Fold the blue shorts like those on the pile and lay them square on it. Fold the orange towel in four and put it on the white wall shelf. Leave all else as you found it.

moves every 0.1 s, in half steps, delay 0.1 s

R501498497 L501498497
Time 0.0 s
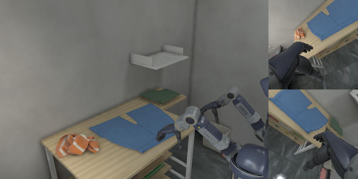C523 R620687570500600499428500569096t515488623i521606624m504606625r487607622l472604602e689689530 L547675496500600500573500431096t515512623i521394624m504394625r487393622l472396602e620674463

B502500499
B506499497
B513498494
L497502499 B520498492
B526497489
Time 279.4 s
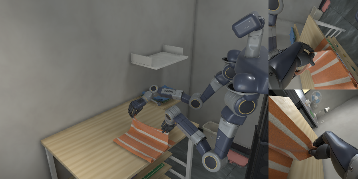C523 R495694600455589503434469431000t517539625i522551626m505548626r488547622l472549609e603662588 L545693546452586520442486420000t520432615i520422625m505463619r487442621l472440610e592676461

R479460475504500495500 L479462475505500497500
R479460475504500495500 L479462475505500497500
R478458474505500497500 L478462474505500497500
R479458471507500496500 L480460473506500494500
R477458472507500496500 L477458472506500494500
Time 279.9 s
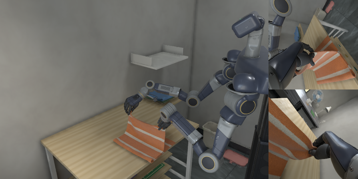C523 R489684593459591507433475430000t517539625i522551626m505548626r488547622l472549609e597658588 L538683539455586524441492419000t520432615i520422625m505463619r487442621l472440610e587674459

R477456472505500497500 L477460472505500497500
R477456472504500495500 L476460470505500497500
R476458470506500494500 L476460470507500496500
R476458470507500496500 L475460469507500496500
R476456470505500497500 L475460469505500497500
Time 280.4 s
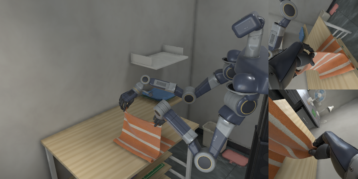C523 R481672586463592512432482429000t517539625i522551626m505548626r488547622l472549609e588650586 L531672531459586529441499419000t520432615i520422625m505463619r487442621l472440610e580670457

R475454469505500497500 L475456469505500497500
R473452470505500497500 L475454469505500497500
R474450472505500497500 L473454470504500495500
R476452470504500495500 L473456470502500496500
R475456469502500496500 L474460467503500498500
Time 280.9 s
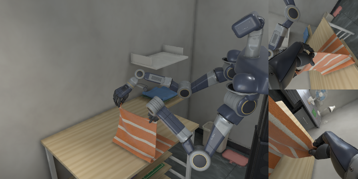C523 R474660578467593515431488429000t517539625i522551626m505548626r488547622l472549609e579637584 L524660523462587533441505419000t519432615i520422625m505463619r487442621l472440610e571665454

R474466467503500498500 L474470467505500497500
R471478467505500497500 L471480467505500497500
R468492461 L468494461
R468502461 L468506461
R483516478499500503500 L481516479498500501500
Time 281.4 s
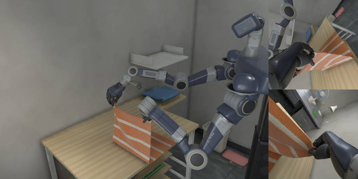C523 R465656568470594518431491428000t517539625i522551626m505548626r488547622l472549609e572620577 L515657513464586535442509419000t519432615i520422625m505463619r487442621l472440610e567661450

R502524499496500505500 L502524499497500502500
R519536518494500506500 L519532518495500503500
R529540529494500506500 L529536529495500503500
R531540530494500506500 L530536531495500503500
R528534525496500505500 L526534526496500505500
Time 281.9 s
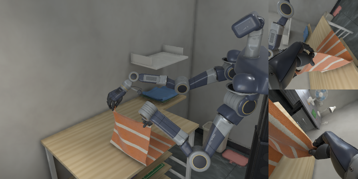C523 R468665571466593514432485429000t517539625i522551626m505548626r488547622l472549609e577634579 L518665517462587532442504419000t519432615i520422625m505463619r487442621l472440610e573665452

R524532522496500505500 L524530522496502505500
R523530521496500505500 L523528521495500503500e518510502
R524530522497500502500 L523528521e517510501
R523526521497500502500 L523526521497500502500
R521524522498500504500 L523524521495502503500
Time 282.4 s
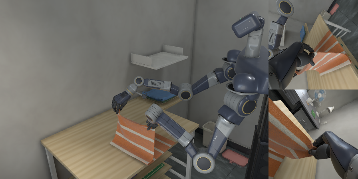C523 R473674577462592510432480429000t517539625i522551626m505548626r488547622l472549609e583644582 L523674523459587529442499419000t519432615i520422625m505463619r487442621l472440610e578669454

R520524520498500504500 L520522520
R519522518497500502500 L519520518497500502500
R519520518497500502500 L520518516
R518518517497500502500e516514513 L519516514497500502500
R516514513 L516514513
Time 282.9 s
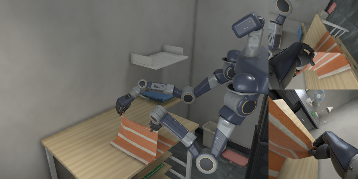C523 R478680582460591508433476430000t517539625i522551626m505548626r488547622l472549609e588651584 L528679528457587526441495419000t519432615i520422625m505463619r487442621l472440610e583672456

L510508508498500501500
R506500501
hold
hold
hold
